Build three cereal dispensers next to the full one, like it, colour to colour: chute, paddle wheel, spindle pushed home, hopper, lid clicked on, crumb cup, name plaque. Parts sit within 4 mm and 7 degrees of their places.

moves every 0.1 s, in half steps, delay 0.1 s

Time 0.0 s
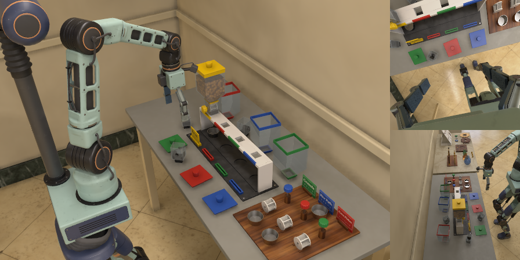C535 R471711591500600500545500411138e421607527

hold
R498512508500504500500
R496532521499512497488
R492556537499520497500
R490572549499524497470
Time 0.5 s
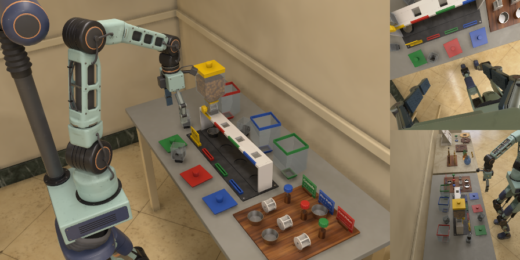C535 R471717595501600500538500407132e422608533

R490582554499528497500
R491586556499530497469
R489586555501530498500
R488588557503532499500
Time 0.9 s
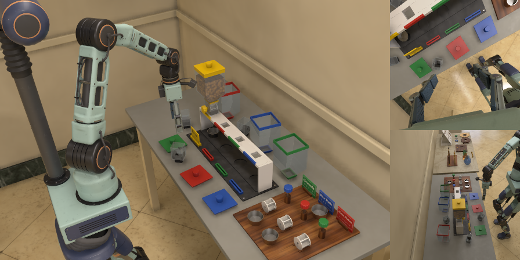C535 R468736607502600498516498401090e427615549

R490586558503532499500
R491586556503530499500
R489584555504530500500
R488582554504530502483
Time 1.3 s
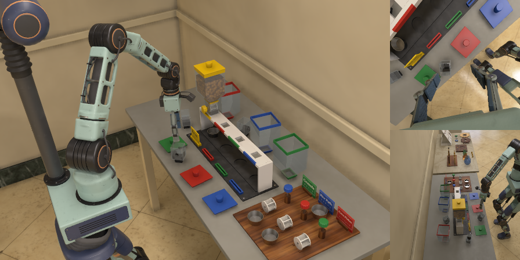C535 R466755619501600499492499400089e430626566

R491570547504526502500
R495554536504520502500
R497528519504512500500
R498510508
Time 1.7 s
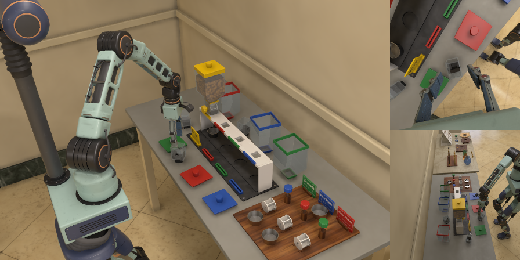C535 R464767627500600500477500403072e431635575

R499500502
hold
hold
R500508500499500502500
R501522498
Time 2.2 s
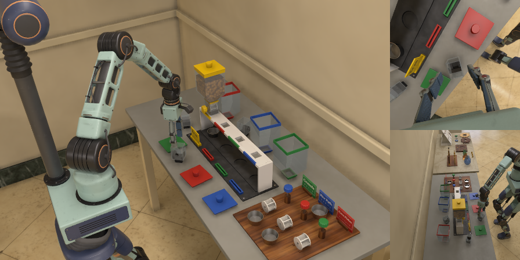C535 R464768627500600501476501403072e431636575

R501532498501500503500
R500534500
R500532500
R500530500
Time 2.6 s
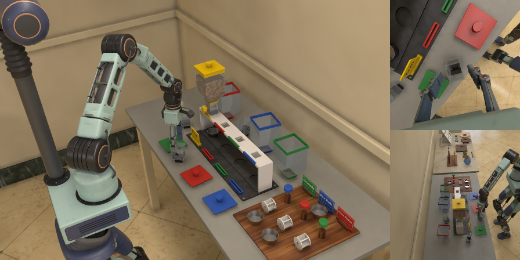C535 R464774627498600501476500403072e434640578

R500520500
hold
hold
R500500500500500500468
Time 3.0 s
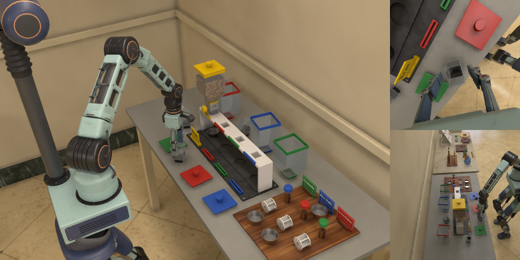C535 R464778627499600501476500403072e434641579

R500500500
hold
hold
hold
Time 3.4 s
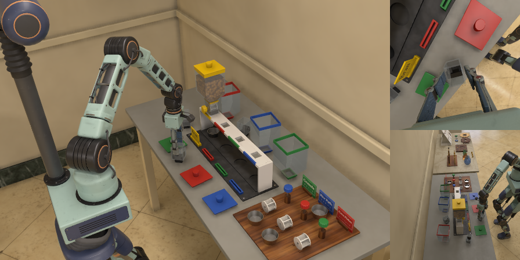C535 R464778627499600501476500403045e434641579

hold
hold
R500500500500500500494
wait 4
R506480497500502500500
R518460491501506498500
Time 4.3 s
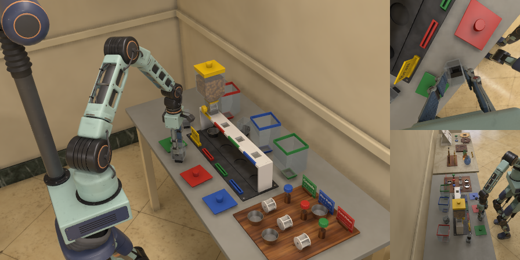C535 R464778627498600500476500403045e434640578

R542452479501512498500
R564450468501518498500
R576448463501522498500
R577446461501522498500
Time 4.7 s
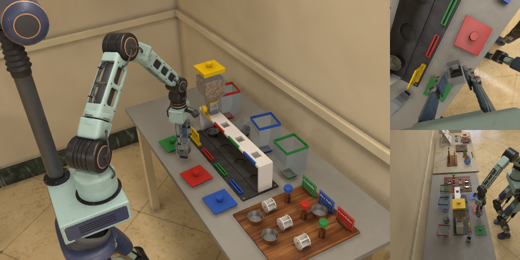C535 R475767622500600502466502406045e437634571

R577446461499522497500
R578446462500524496500
R578448462501524494500
R577448461500524496500
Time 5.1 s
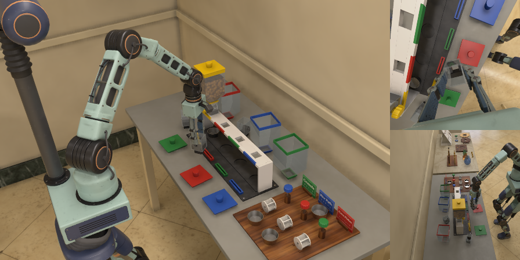C535 R492755613503600502450503414045e440630565

R577446461500524496500
R578446462499524493500
R578448462499524493500
R578450462499526493500
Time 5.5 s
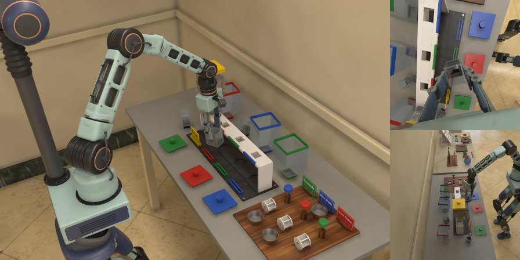C535 R509743605507600501435505424045e443628561

R579458460499528493500
R583468457499528493500
R586484457499528493500
R588496456500530491500
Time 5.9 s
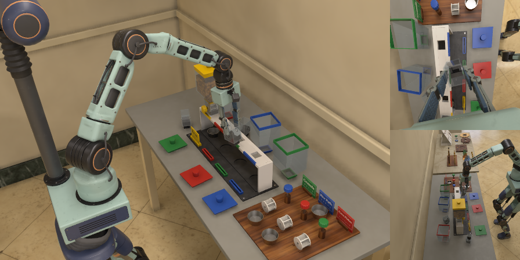C535 R527735596512599499421509439045e449630560

R577506461500526491500
R558514471499520493500
R531524484
R510532494499504497500
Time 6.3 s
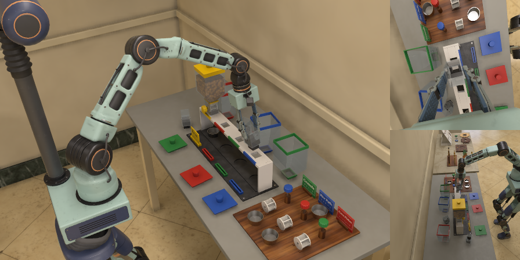C535 R542737588516599496412512454045e456636561

R500522500
hold
hold
hold
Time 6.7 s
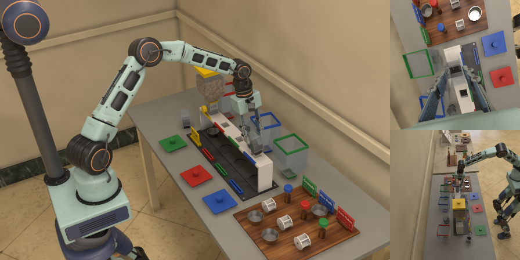C535 R543741588516599496412513455045e456637562

R498506499500498500500
R497512496
R499514497
R500510500503500499500
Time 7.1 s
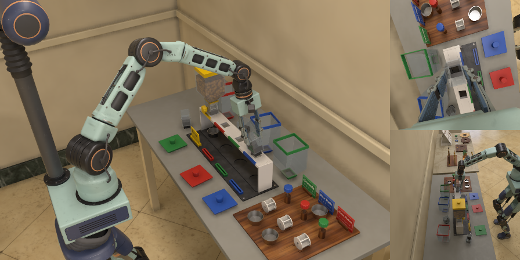C535 R542743588516599496412513454045e456637562

R496506503
R492502503
hold
R497502501499500502500
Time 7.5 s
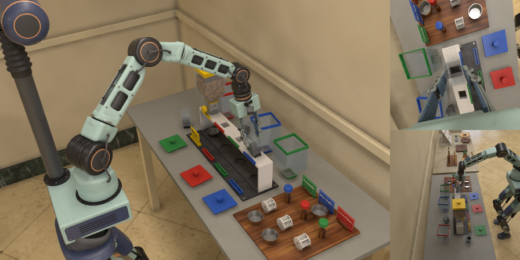C535 R542744588518598497412514454045e456637562

R503502499501500507500
R505504498503500511500
R506506497502500513500
R506508497503500511500
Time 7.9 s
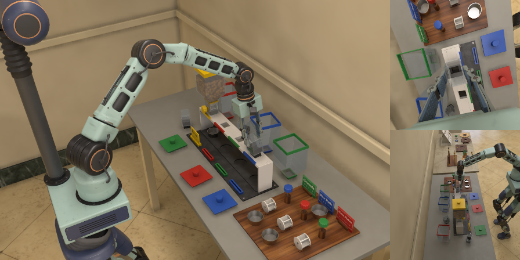C535 R543744588511599498411509455045e460639561

R506508497503498511500
R508508497502498513500
R508510497501500512500
R508512497502500510500
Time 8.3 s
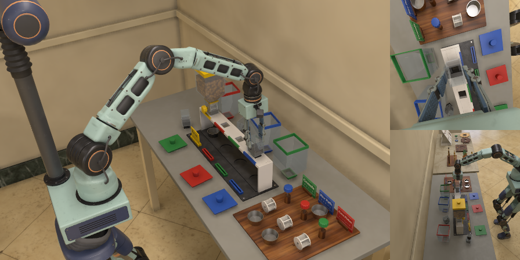C535 R545746587502600500411502454045e467644559

R505514498503500508500
R504516497
R501512498
hold
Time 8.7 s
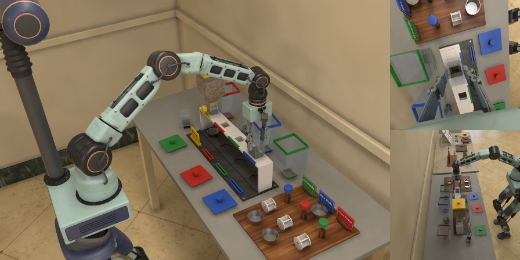C535 R546749587499600501411499454045e470647558

hold
R500502500500500500514
hold
hold
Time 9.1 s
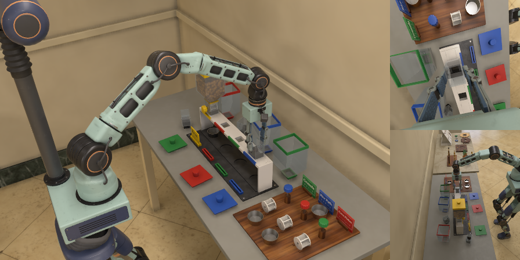C535 R546749587499600501411499454056e470647558

hold
R502496501
R502482501
R501466498
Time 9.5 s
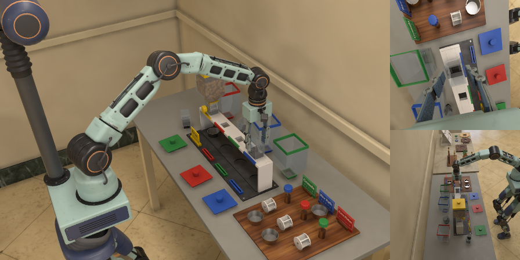C535 R546748587499600501411499454060e470647558

R498452499
R500446500
R500452500
R503464499
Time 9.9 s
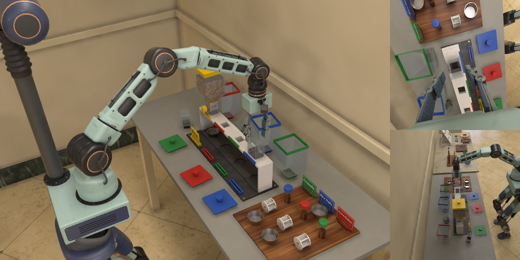C535 R546737587499600502411500454060e467643556

R500482500
R500496500
hold
hold
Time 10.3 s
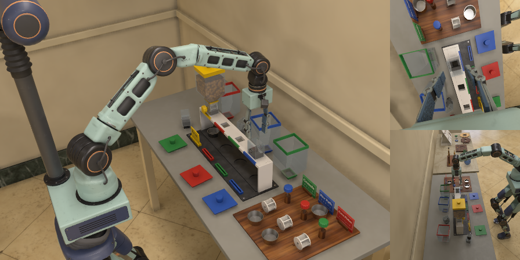C535 R546735587499600501411500454060e467642556

B501500500
B508499500
B520496500
R502502501 B534494501
B546492501
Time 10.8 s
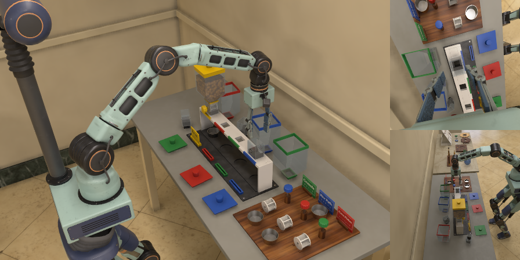C535 R551734588499600502411500454060e475642558

B554490501
B557489501
B557490501
B553491500
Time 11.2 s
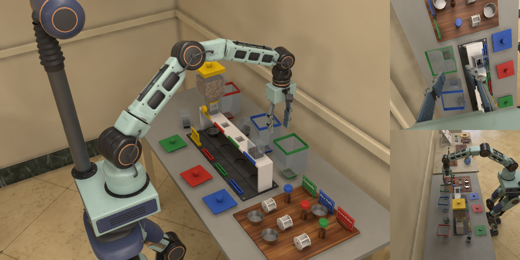C535 R574735596499600502411500454060e499642565

B544492500
B532494501
B518497501
hold
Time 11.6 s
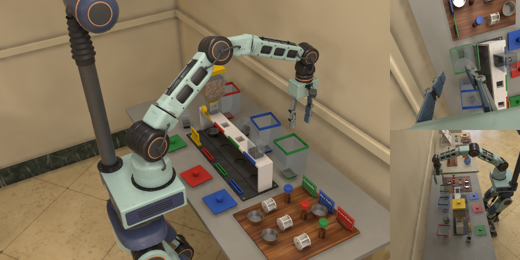C535 R592735601498600501411499454060e514642570

hold
hold
hold
hold
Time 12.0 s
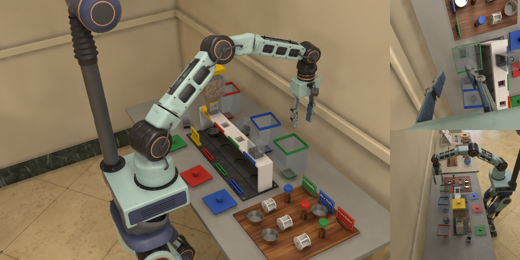C535 R591735601499600502411500454060e513642570

hold
R486502518500498500500
R471506537498494499500
R457510556497490501500
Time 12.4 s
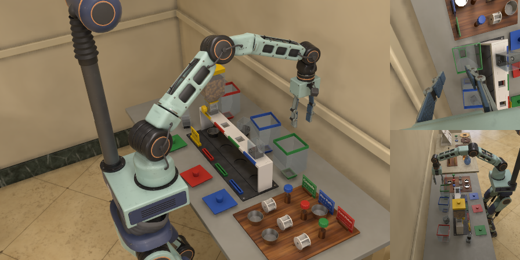C535 R590735604499600502412500453060e511642571

R448512570497488501507
R444514577496488500500
R439514581498488499511
R441512577498488499500
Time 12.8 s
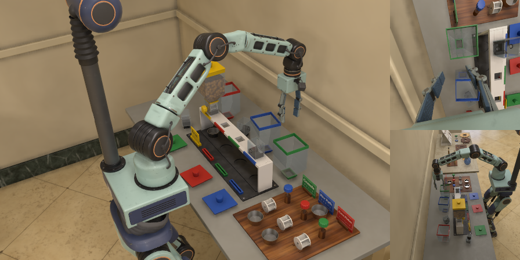C535 R578738619499600499416498445069e505643579

R440512579500486500504
R439514581500488500500
R444514577500490500500
R441514577500488500500
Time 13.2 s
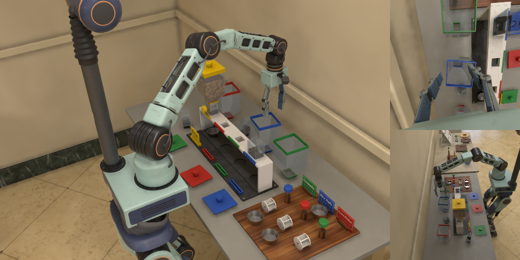C535 R565741636499600498422498438075e499646586

R440518579502488501500
R442526576502490501500
R446536573503490499500
R452552565503492499500
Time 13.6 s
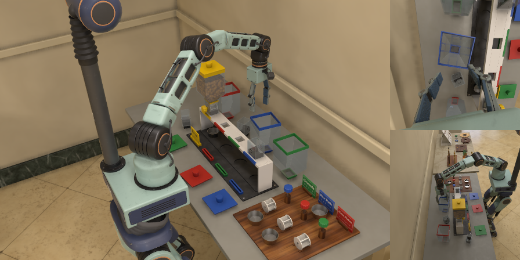C535 R552745653499600498427498431075e495652593

R457566556504494502507
R466574548504494502500
R471574541503494499500
R477558531503496499500
